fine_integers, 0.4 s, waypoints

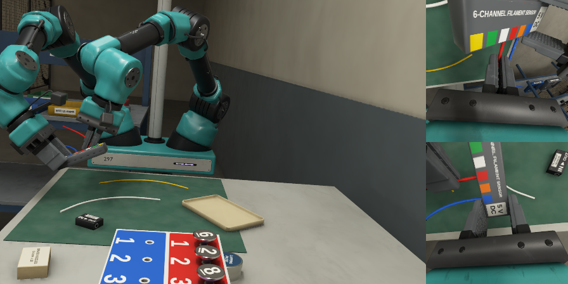R 765 -197 93, -1 72 -69, 100 0 -1, 34. L 703 -144 114, -2 -32 -95, 2 -95 32, 3. Camera 1673 12 347, -97 13 -20, 11 99 10
76517,-19693,9301,-17509,-17344,-7350,3430,70301,-14428,11365,28134,160,-363,317

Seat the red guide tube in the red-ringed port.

76452,-19691,9312,-17474,-17372,-7344,0,71176,-14349,11451,28135,38,-383,31
